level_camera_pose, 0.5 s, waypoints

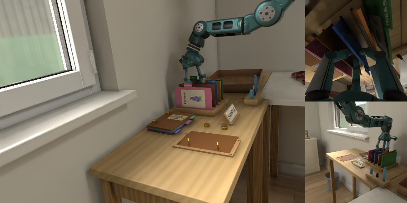R 178 260 1046, 15 98 -10, 99 -15 -5, 18, tips 0 -17 152, 15 9 153, -15 9 153. Base. Camera 374, -4 28 96, 99 12 0
R545565512515598490599485495018t500500500i500500500m500500500 B500500500

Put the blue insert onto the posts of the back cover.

R545565512514599491599485495000t500505500i496498500m508495500
